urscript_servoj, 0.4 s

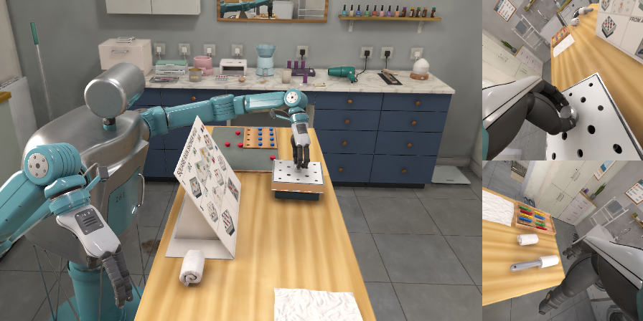R joints 143 84 -80 95 -106 105 -148, 466 -553 1072, 0 0 -100, 87 -50 0, 96, tips 15 -12 123, 21 106 124, 4 106 125. L joints 114 36 -80 47 113 -79 -50, 694 272 938, 1 -1 -100, -48 88 -1, 25, tips 16 -25 124, 22 -65 125, 4 -64 125. Torso joints 136. Base. Camera 836 -1047 1588, -23 87 -44, 97 26 1
servoj([2.4964, 1.4731, -1.4020, 1.6660, -1.8582, 1.8297, -2.5862]) # right
rq_move(0) # right
set_thumb([0.015, -0.012, 0.123]) # right
set_index([0.021, 0.106, 0.124]) # right
set_middle([0.004, 0.106, 0.125]) # right
servoj([1.9954, 0.6319, -1.4002, 0.8230, 1.9796, -1.3857, -0.8727]) # left
rq_move(190) # left
set_thumb([0.016, -0.025, 0.124]) # left
set_index([0.022, -0.065, 0.125]) # left
set_middle([0.004, -0.064, 0.125]) # left
set_torso([0.136])
set_base([0.000, 0.000, 0.0000])

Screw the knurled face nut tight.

servoj([2.4956, 1.4730, -1.4026, 1.6645, -1.8579, 1.8283, -2.5870]) # right
servoj([2.0595, 0.7933, -1.5309, 1.2658, 1.6443, -1.1276, -0.0027]) # left
rq_move(169) # left
set_thumb([0.016, -0.020, 0.124]) # left
set_index([0.022, -0.070, 0.125]) # left
set_middle([0.004, -0.069, 0.125]) # left
set_base([0.000, 0.000, -0.0001])
